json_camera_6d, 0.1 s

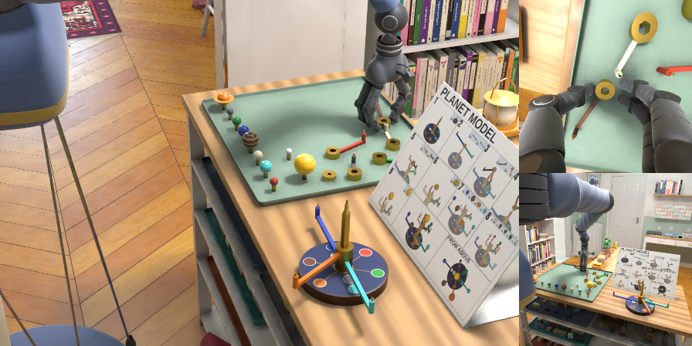R 305 -134 2126, 1 85 53, -85 28 -44, 42, tips 0 -32 176, 15 32 178, -15 31 178. Base. Camera 1047, -1 -85 -53
{"arm": {"position": [0.305, -0.134, 2.126], "rotation": [0.520, 0.447, -0.728, -0.854, 0.281, -0.438], "gripper": 0.042, "thumb": [0.000, -0.032, 0.176], "index": [0.015, 0.032, 0.178], "middle": [-0.015, 0.031, 0.178]}, "base": [0.000, 0.000, 0.000]}

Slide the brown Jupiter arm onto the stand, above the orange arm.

{"arm": {"position": [0.305, -0.134, 2.126], "rotation": [0.520, 0.446, -0.728, -0.854, 0.282, -0.437], "gripper": 0.027, "thumb": [0.000, -0.023, 0.176], "index": [0.015, 0.022, 0.178], "middle": [-0.015, 0.021, 0.178]}, "base": [0.000, 0.000, 0.000]}
